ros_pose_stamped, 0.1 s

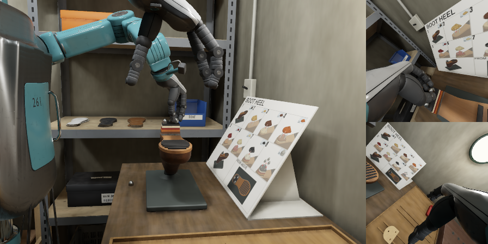R 388 -310 318, 0 0 -100, 100 0 0, 96, tips 15 -12 123, 21 106 124, 4 106 125. L 485 100 204, 1 0 -100, -64 -77 -1, 14, tips 15 -29 124, 23 -58 126, 6 -58 125. Base. Camera 308 -702 314, 24 96 -15, 97 -24 2
right_pose: {position: {x: 0.3876, y: -0.3101, z: 0.3183}, orientation: {x: -0.707, y: -0.707, z: 0.000, w: 0.000}}
right_gripper: {position: 0.0960}
right_thumb: {thumb_x: 0.0150, thumb_y: -0.0120, thumb_z: 0.1231}
right_index: {index_x: 0.0212, index_y: 0.1056, index_z: 0.1243}
right_middle: {middle_x: 0.0040, middle_y: 0.1063, middle_z: 0.1253}
left_pose: {position: {x: 0.4853, y: 0.1001, z: 0.2043}, orientation: {x: -0.941, y: 0.338, z: -0.002, w: 0.003}}
left_gripper: {position: 0.0140}
left_thumb: {thumb_x: 0.0145, thumb_y: -0.0291, thumb_z: 0.1242}
left_index: {index_x: 0.0232, index_y: -0.0581, index_z: 0.1255}
left_middle: {middle_x: 0.0060, middle_y: -0.0580, middle_z: 0.1246}
base: {forward: 0.0000, left: 0.0000, turn_left: 0.000}

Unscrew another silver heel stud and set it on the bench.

right_pose: {position: {x: 0.3876, y: -0.3099, z: 0.3179}, orientation: {x: -0.707, y: -0.707, z: 0.000, w: 0.000}}
left_pose: {position: {x: 0.4859, y: 0.1006, z: 0.2035}, orientation: {x: -0.842, y: 0.540, z: -0.002, w: 0.001}}
left_gripper: {position: 0.0194}
left_thumb: {thumb_x: 0.0146, thumb_y: -0.0260, thumb_z: 0.1242}
left_index: {index_x: 0.0233, index_y: -0.0616, index_z: 0.1255}
left_middle: {middle_x: 0.0060, middle_y: -0.0610, middle_z: 0.1247}
